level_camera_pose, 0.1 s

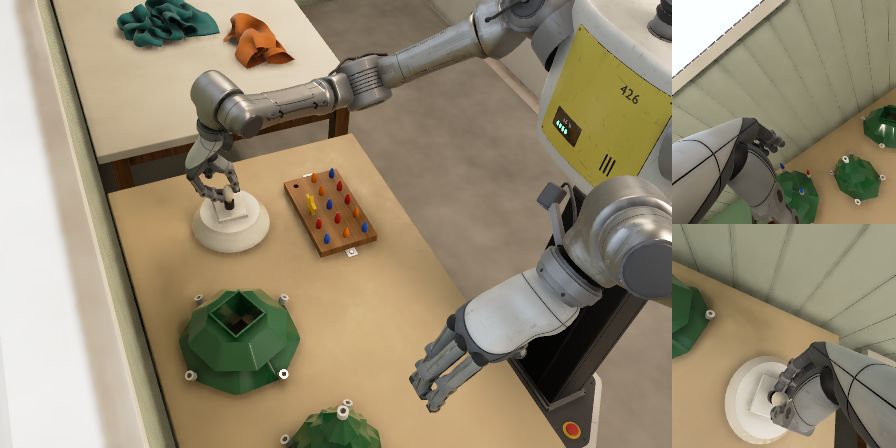R -176 954 928, 47 88 6, -87 47 -12, 17, tips 16 32 134, 26 66 135, 6 66 135, -11 47 60. L 185 617 350, 0 100 0, 91 0 41, 104, tips 9 10 133, 25 -112 135, 6 -113 135, -11 -113 131. Base. Camera 1059, 4 75 66, 100 -6 0
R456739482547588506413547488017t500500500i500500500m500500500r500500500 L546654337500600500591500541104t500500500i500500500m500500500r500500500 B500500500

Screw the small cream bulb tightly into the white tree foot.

R456739482547588501412547496003t500516495i499495499m500495498
